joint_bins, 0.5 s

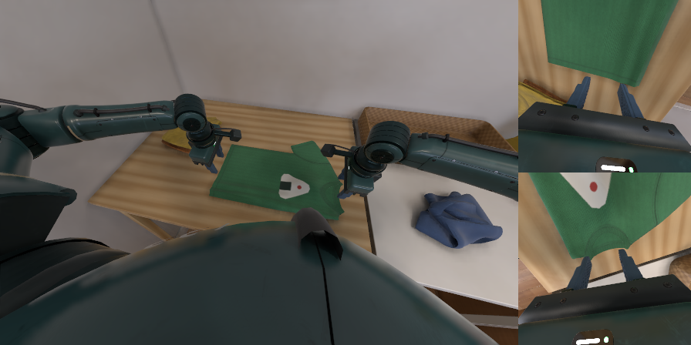R joints 78 44 -91 117 68 -83 -16, 426 -149 853, 19 0 -98, 98 1 19, 50. L joints 74 60 -85 121 68 -80 -28, 420 239 854, 20 0 -98, -98 -1 -20, 50. Torso joints 355. Base. Head 14 53. Camera 102 18 1275, 59 15 -79, 25 -97 0

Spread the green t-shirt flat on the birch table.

128 104 134 65 155 127 88 116 136 100 125 70 154 123 95 117 128 128 128 128 128 128
